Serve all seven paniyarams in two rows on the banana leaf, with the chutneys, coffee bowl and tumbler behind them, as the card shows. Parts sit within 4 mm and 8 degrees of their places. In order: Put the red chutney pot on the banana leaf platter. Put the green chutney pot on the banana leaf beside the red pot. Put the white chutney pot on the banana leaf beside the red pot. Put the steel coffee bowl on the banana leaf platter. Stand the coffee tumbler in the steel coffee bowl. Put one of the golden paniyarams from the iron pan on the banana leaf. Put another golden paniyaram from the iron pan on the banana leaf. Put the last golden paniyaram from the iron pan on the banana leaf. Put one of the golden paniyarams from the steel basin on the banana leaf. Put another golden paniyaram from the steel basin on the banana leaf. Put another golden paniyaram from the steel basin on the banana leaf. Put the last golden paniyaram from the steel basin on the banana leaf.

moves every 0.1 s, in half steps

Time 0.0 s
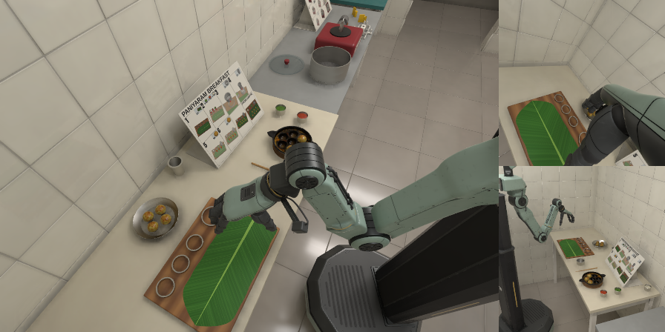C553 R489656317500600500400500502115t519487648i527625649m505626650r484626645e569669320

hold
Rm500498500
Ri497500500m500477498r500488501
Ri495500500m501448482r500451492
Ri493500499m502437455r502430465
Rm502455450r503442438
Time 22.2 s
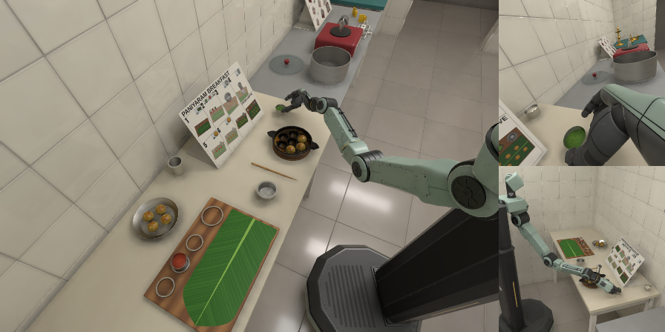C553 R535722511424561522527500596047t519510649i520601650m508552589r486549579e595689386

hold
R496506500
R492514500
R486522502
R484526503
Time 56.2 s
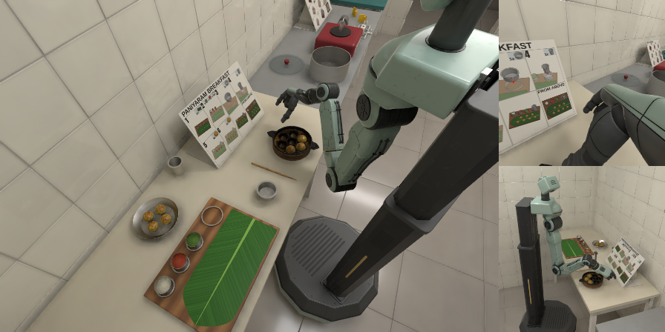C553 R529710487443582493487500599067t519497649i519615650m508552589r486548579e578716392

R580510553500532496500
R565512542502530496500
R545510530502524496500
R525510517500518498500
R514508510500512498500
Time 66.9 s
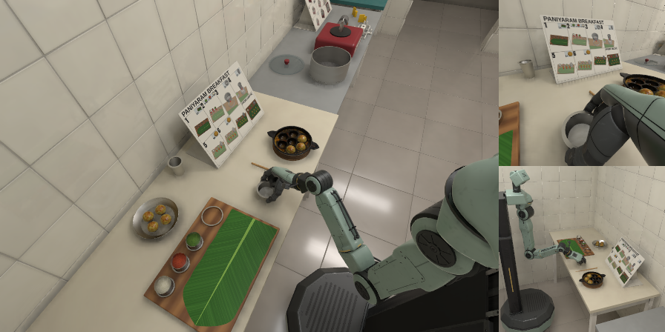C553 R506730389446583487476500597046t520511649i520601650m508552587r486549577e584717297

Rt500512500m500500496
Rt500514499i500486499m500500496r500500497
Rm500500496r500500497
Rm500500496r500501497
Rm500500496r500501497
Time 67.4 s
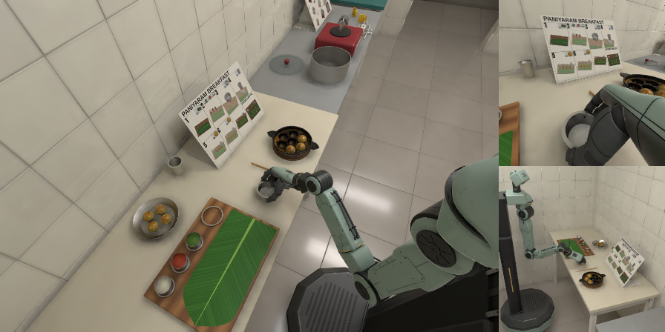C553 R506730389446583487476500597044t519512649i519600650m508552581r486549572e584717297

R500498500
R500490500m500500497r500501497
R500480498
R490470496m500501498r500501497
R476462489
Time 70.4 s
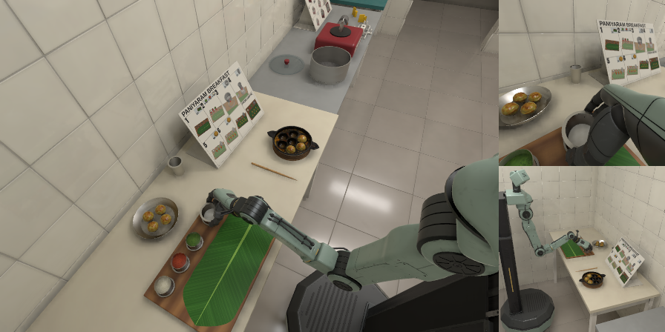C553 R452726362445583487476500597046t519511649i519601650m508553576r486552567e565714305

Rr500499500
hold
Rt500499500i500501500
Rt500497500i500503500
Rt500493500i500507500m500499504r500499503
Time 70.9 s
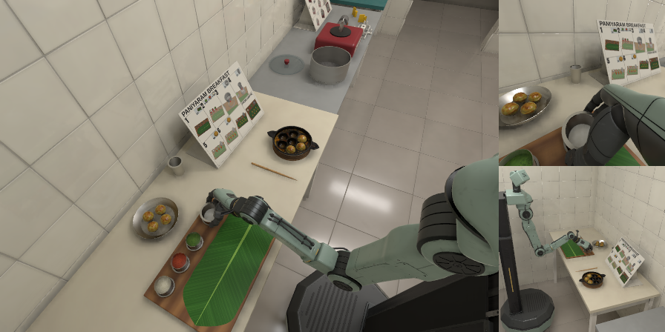C553 R451726362445583487476500597051t519508648i519604650m508553577r486551568e565714305

Rt501489500i501510500m500500507r500499506
Ri501508500m500500507r500498509
Rt500496500m500500507r500499507
Rm500499506r500499505
Rr500500503
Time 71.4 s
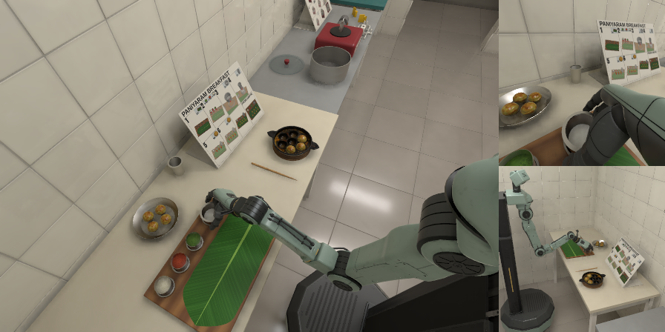C553 R452726362445583487476500597064t519499649i520613650m508552588r486548578e565714305

Rm500500502
hold
hold
R504490500m500500501
R508480502t501502500i500497500
R514470504t501506500i500494500
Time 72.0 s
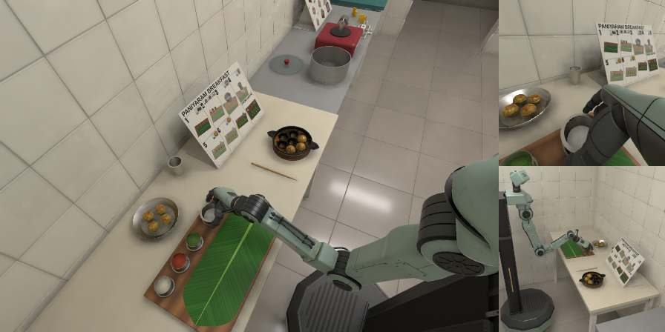C553 R453723363445583487476500597062t519500649i520611650m508552590r486548579e565714305

R514462508500502498500i500494500
R493468528498510498500t500502500i500497500
R468478549498518500500t500507501i500493501m500500498r500500499
R450484564500520500500t500502500i500499500m500501500r500500501
R444484572502520500500
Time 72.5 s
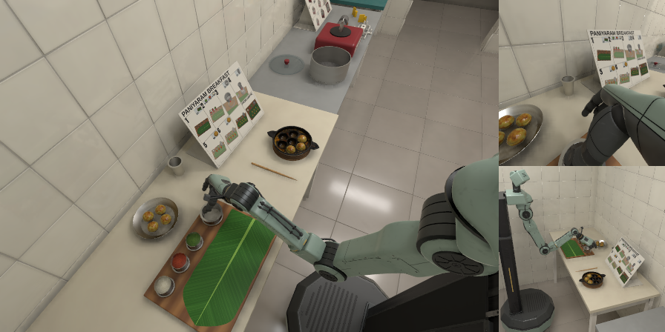C553 R446716375444583493488500599052t520507649i520604650m508553589r486548579e555710311

R441484574502518500500m500500501
R439484574500518502500
R439486576500518502500
R439488576502518500500
R437486576502518500500
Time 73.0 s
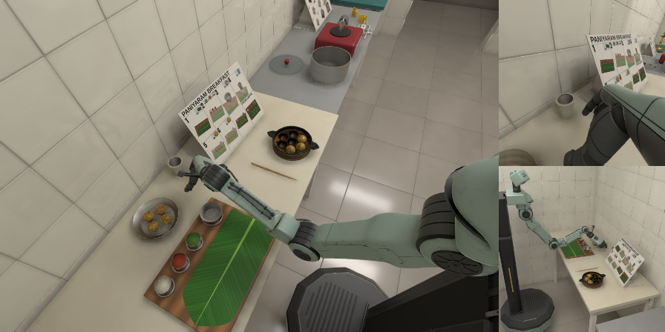C553 R429712396444583502505501600054t520506649i520606650m508552590r486548580e535699323

R439486574502520502500
R446490570502520502500
R450494566502518502500
R456496559502516500500
R466498547502516500500
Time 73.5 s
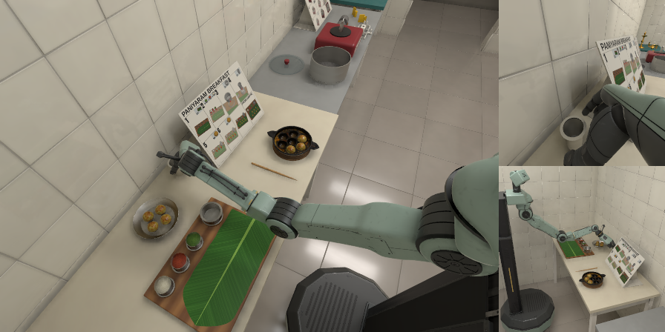C553 R415710414445582512521500598054t520506649i520606650m508552590r486548580e518680333

R481504531502514502500
R491506518502510502500
hold
R500502500
hold
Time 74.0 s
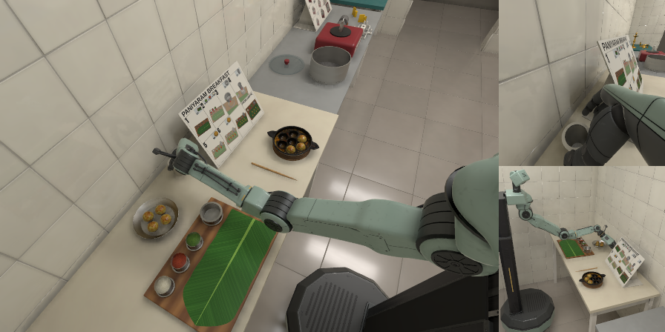C553 R413711418445582516527500596054t520506649i520606650m508552590r486548580e514674336

hold
R496508502
R494516504
R490522504500502500500
R488526504
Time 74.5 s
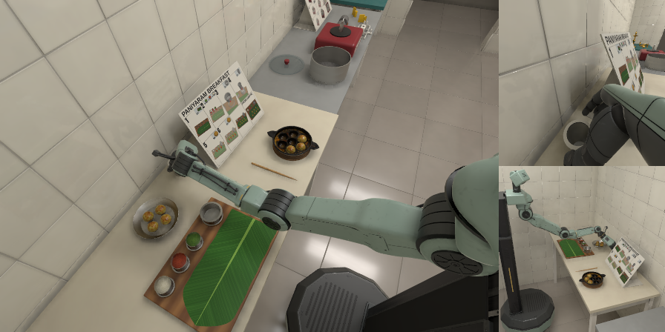C553 R411715419445582516528500596054t520506649i520606650m508552590r486548580e513672336

R490526504
R492522504
R494514502
R496510500
hold
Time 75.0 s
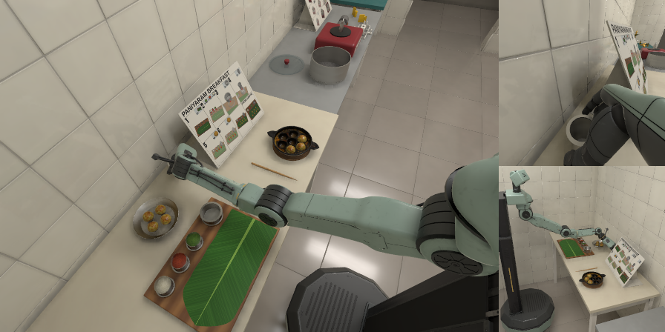C553 R409720419445582516528500596054t520506649i520606650m508552590r486548580e510668337

hold
R500500500t500503500i500497500
Rt500506500i500494500
Rt500509500i500491500
Rt500511500i500490500
Rt500511500i500489500
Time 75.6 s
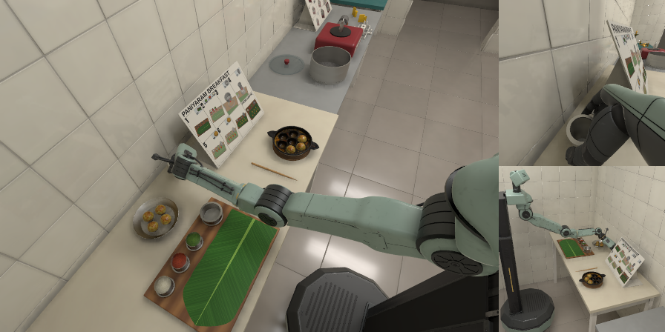C553 R409720419445582516528500596040t520515649i520597650m508552590r486548580e510668337

Rt500510500i500489500
Rt499509500i500490500
Rt500499500i500499500
Rt501504499i501495499m500500498r500500497
Rt502510498i502490498m500499496r500500496
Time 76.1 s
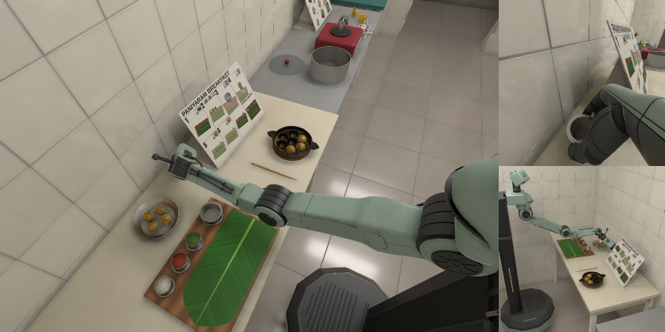C553 R409720419445582516528500596031t519520649i520590650m508552589r486549579e510668337

Rt501511498i501489498
Rt501512498i501488498m500500496r500500496
Rm500500496
Rm500500496r500500497
Rm500500496r500501497
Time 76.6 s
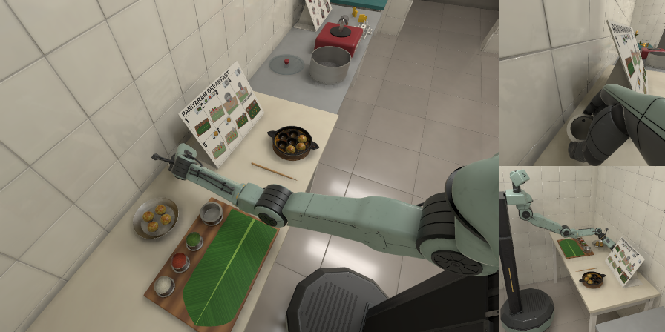C553 R409720419445582516528500596027t520523648i520588649m508552582r486549573e510668337

R500498500
R500490500m500500496r500501497
R500480498
R506470490498498500500m500501497r500501497
R515464480498494498500
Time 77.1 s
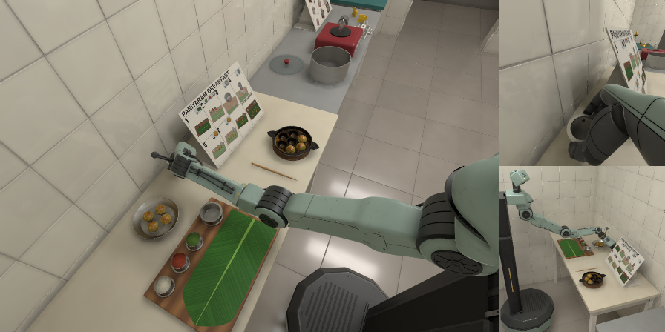C553 R410716419445582516527500596028t520523648i520588649m508552577r486550569e511670337

R523466471500492498500
R529470461500494500500
R534476453500494500500
R538476447500492500500
R542476445500492500500
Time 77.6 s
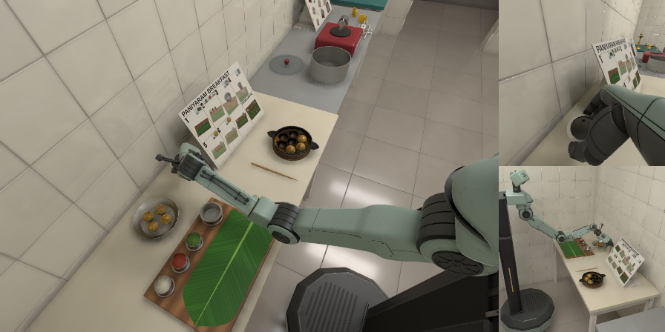C553 R418708407444582512521500598028t520523648i520588649m508553576r486551568e520684330

R548476438500494500500
R552478430500492500500
R555478424498490500500
R557480422498492498500
R559482422500492498500
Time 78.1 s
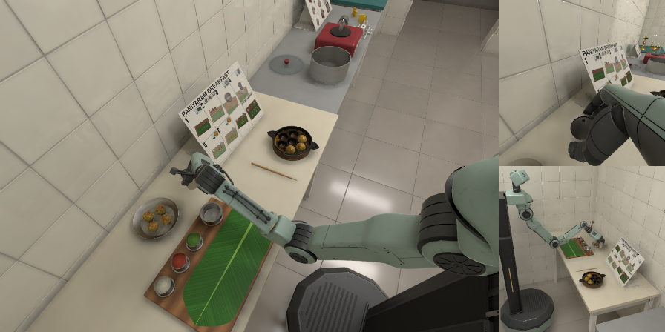C553 R433701388443582508514500599028t520523648i520588649m508553576r486551568e533698320

R559486422500490498500
R557490424498490498500
R552494428498490500500
R546504438498492500500
R538514449498492498500
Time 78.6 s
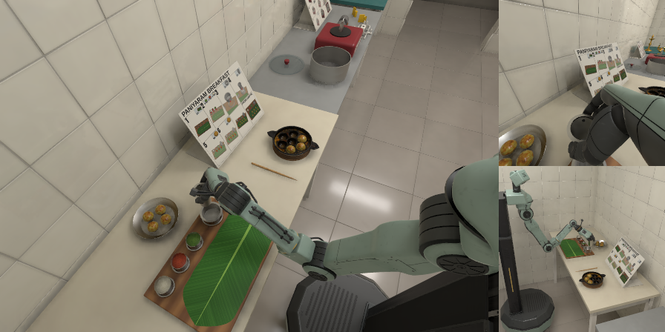C553 R448699368442582504506500600028t520523648i520588649m508553576r486551568e546707310

R523518467498494498500
R513520482498496500500
R504514494500496500500
hold
R500502500
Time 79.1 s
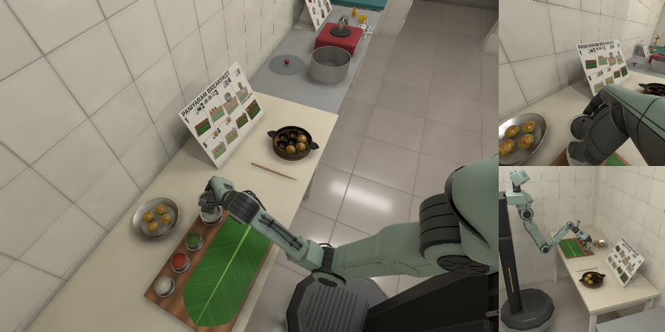C553 R451703363443582501502500600028t520523648i520588649m508553576r486551568e552710307

hold
hold
R502506500
R502516500
R500526500
R500532500
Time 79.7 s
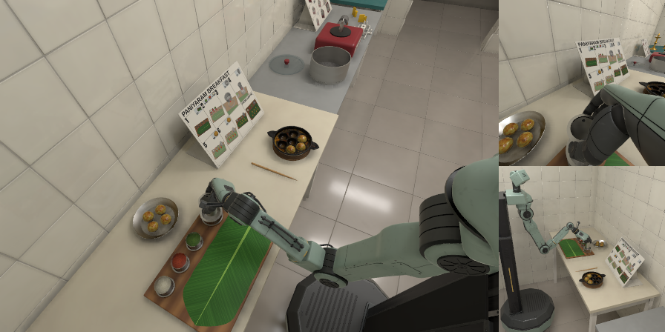C553 R451706363443582501502500600028t520523648i520588649m508553576r486551568e553711306

R502534500
R502530500
R500522500
R500520500
R500516500
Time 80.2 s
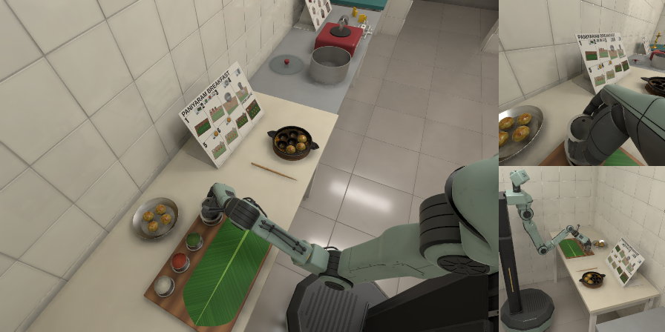C553 R452714363443582501502500600028t520523648i520588649m508553576r486551568e557712305

R500510500t500510499m500501499r500501499
R500504500t500504500i501495500r500501500
Rt501500500i500501500m500499500r500499500
Rt501500500m500499501r500499501
Rt500499500
